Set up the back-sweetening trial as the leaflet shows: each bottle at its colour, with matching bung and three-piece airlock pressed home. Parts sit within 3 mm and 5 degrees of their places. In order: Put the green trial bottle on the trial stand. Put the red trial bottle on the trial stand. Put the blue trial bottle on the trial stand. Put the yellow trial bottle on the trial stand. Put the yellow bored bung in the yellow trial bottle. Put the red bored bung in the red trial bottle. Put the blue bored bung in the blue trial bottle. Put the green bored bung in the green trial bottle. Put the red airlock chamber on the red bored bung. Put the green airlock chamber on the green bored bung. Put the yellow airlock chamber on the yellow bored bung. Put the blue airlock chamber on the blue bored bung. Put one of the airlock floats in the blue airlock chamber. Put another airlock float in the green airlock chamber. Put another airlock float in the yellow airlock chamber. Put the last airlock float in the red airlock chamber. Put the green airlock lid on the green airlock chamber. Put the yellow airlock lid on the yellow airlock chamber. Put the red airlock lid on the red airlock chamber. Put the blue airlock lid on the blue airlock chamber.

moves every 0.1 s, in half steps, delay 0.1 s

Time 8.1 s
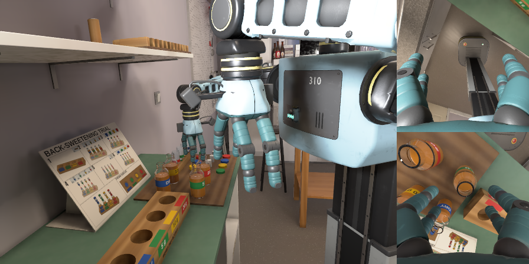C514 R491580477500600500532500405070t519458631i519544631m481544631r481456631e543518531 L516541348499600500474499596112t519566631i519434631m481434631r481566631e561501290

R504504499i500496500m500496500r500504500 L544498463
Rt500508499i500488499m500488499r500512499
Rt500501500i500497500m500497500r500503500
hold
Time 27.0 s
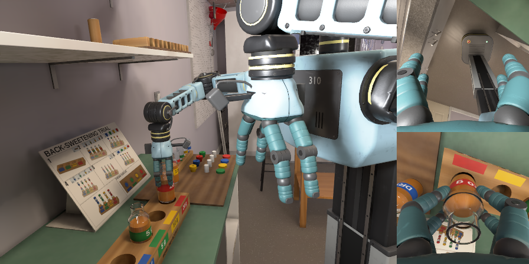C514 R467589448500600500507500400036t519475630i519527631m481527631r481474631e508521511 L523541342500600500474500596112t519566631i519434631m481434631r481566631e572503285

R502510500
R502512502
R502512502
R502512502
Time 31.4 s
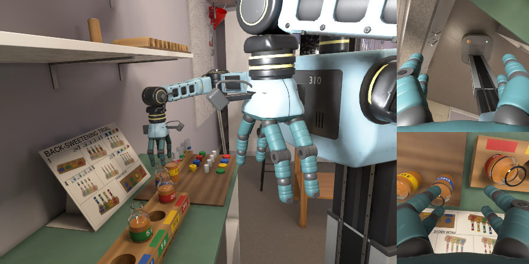C514 R461579472500600499485499401062t519461631i519539631m481539631r481461631e520519522 L524541342500600500474500596112t519566631i519434631m481434631r481566631e572503285

R487516562502504502500
R493510538
hold
hold
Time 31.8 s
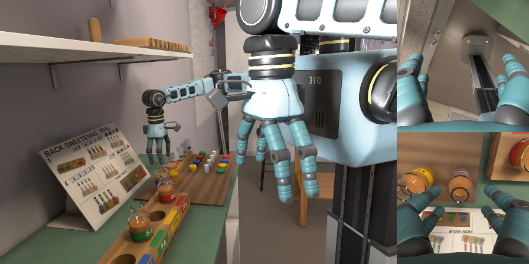C514 R458583484500600500481500402062t519461631i519539631m481539631r481461631e523519524 L523541342500600500474500596112t519566631i519434631m481434631r481566631e572503285

hold
hold
R502530500
R502562500
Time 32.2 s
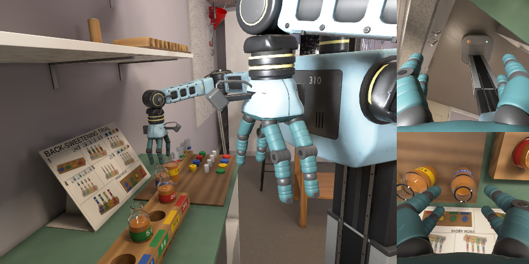C514 R458583485500600500481500402062t519461631i519539631m481539631r481461631e523520524 L524541342500600500474500596112t519566631i519434631m481434631r481566631e572503285

R502586500e486512492
R502590500t500506500i500495500m500495500r500505500e482508489
R504578499e486508490
R504558499i500495500m500495500r500505500
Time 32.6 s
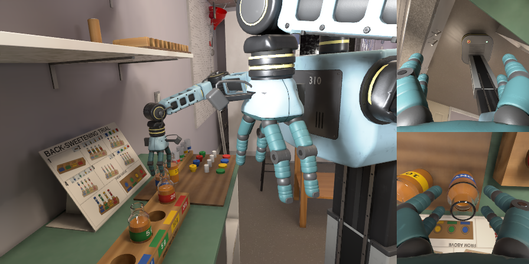C514 R458596485500600500481500402057t519464631i519537631m481537631r481463631e522521523 L523541342500600500474500596112t519566631i519434631m481434631r481566631e572503285

R504534499t500505500i500495500m500495500r500505500
Rt500505500i500495500m500495500r500505500
Ri500495500m500495500r500505500
R502500500t500504500i500495500m500495500r500505500
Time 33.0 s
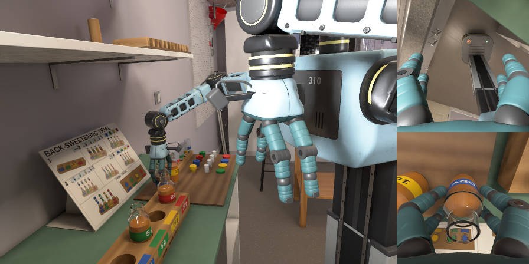C514 R458602485500600500481500402045t519470631i519531631m481531631r481469631e520522522 L524541342500600500474500596112t519566631i519434631m481434631r481566631e572503285

Rt500504500i500495500m500495500r500505500
Rt500499500i500499500m500501500r500505500
Rt500503500i500494499m500494499r500506499
Rt500510498i500484496m500483496r500516496
R502492500t500517496i500474492m500473492r500525492
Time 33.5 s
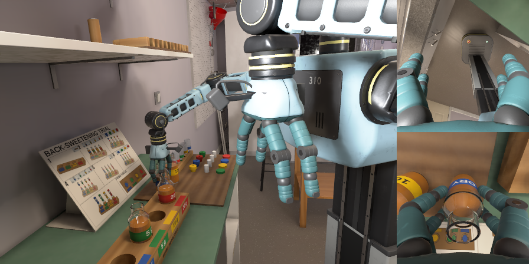C514 R458602485500600500481500402041t519472631i519528631m481529631r481472631e520522522 L524541342500600500474500596112t519566631i519434631m481434631r481566631e572503285

R502478500t500517495i500474491m500473491r500526491
R498458490t499516495
R493434475
R486416450500498500500
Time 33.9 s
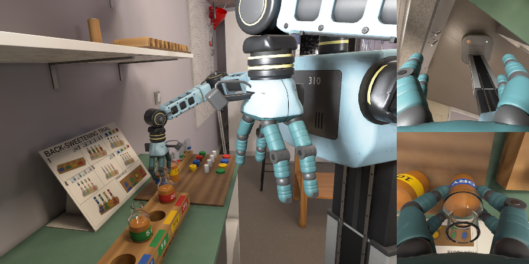C514 R457599484500600500481500402037t519474630i519526631m481527631r481473631e521522522 L523541342500600500474500596112t519566631i519434631m481434631r481566631e572503285

R479404425500494500500
R477402403500490500500
R479406390500486500500
R485416379500482500500
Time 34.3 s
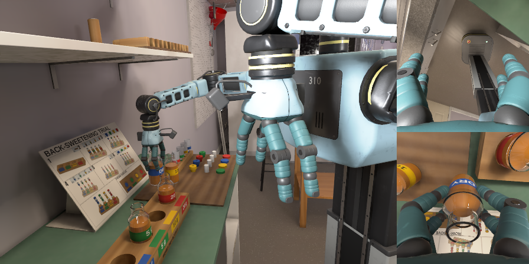C514 R454584472500600500484500401037t519474630i519526631m481527631r481473631e516520519 L523541342500600500474500596112t519566631i519434631m481434631r481566631e572503285

R491428371500478500500
R500440364500474500500e435480425
R506450360498470500500e435478417
R509458358498468500500
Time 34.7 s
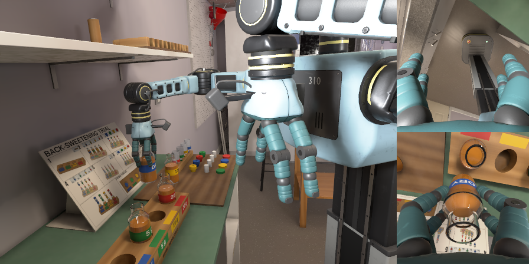C514 R452573451500600500497500400037t519474630i519526631m481527631r481473631e505517509 L523541342500600500474500596112t519566631i519434631m481434631r481566631e572503285

R509464356498466500500
R509468356500464500500
R507468356498464500500
R506470354498466500500
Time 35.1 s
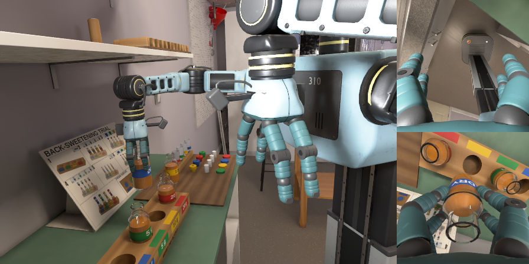C514 R452567427500600501516500401037t519474630i519526631m481527631r481474631e496514494 L523541342500600500474500596112t519566631i519434631m481434631r481566631e572503285

R504472355498466500500
R500480353498468502500
R497490356498468502500
R494512365498472502500
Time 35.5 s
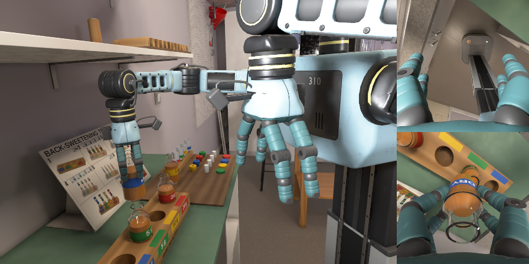C514 R452564403501600500534500406037t519474630i519526631m481527631r481474631e490513473 L524541341500600500474500596112t519566631i519434631m481434631r481566631e572503285

R493542379498474502500
R491570402498482502500
R490590429498488502500
R489590451
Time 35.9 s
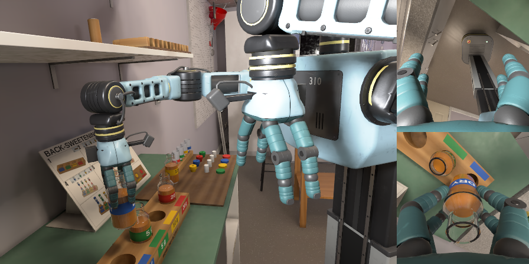C514 R451571384501600501547500412037t519474630i519526631m481527631r481474631e490515451 L524541341500600500474500596112t519566631i519434631m481434631r481566631e572503285

R490582469
R492560481
R497536493
hold
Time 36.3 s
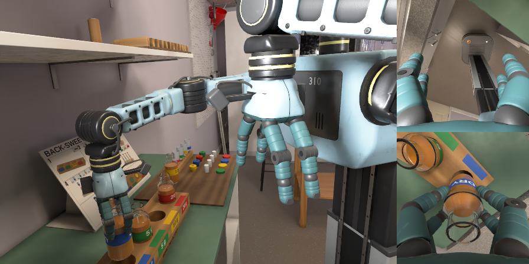C514 R449584377501600500548500412037t519474630i519526631m481527631r481474631e493522440 L524541341500600500474500596112t519566631i519434631m481434631r481566631e572503285

hold
hold
hold
hold
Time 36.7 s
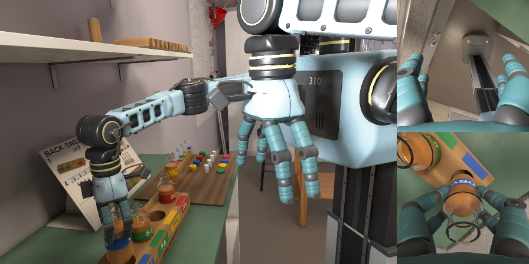C514 R449585377500600500548500412037t519474630i519526631m481527631r481474631e494523440 L524541341500600500474500596112t519566631i519434631m481434631r481566631e572503285

hold
R503496506
R502496508
hold
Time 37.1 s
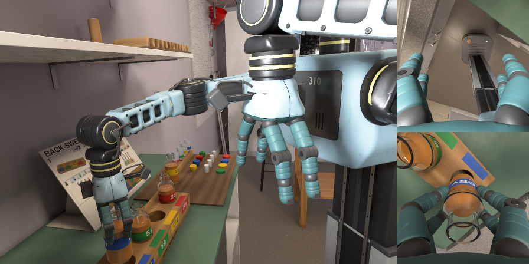C514 R449585377500600500548500412037t519474630i519526631m481527631r481474631e494523440 L524541341500600500474500596112t519566631i519434631m481434631r481566631e572503285

hold
hold
hold
R505498503
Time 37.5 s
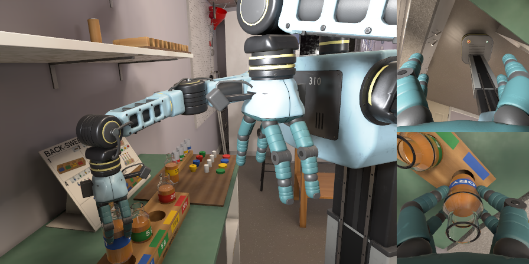C514 R449585378500600500548500412037t519474630i519526631m481527631r481474631e494523440 L524541341500600500474500596112t519566631i519434631m481434631r481566631e572503285

R505500505
R505504505
R503508506
R503510504
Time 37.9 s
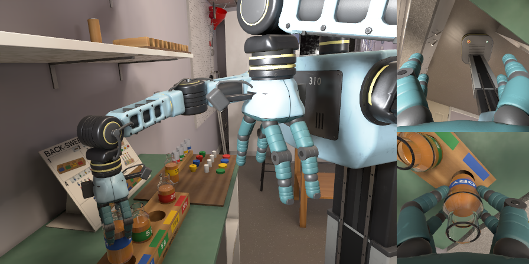C514 R449586378500600500548500412037t519474630i519526631m481527631r481474631e493523441 L524541341500600500474500596112t519566631i519434631m481434631r481566631e572503285

R503510504
R503510504
R503510504
R503510504
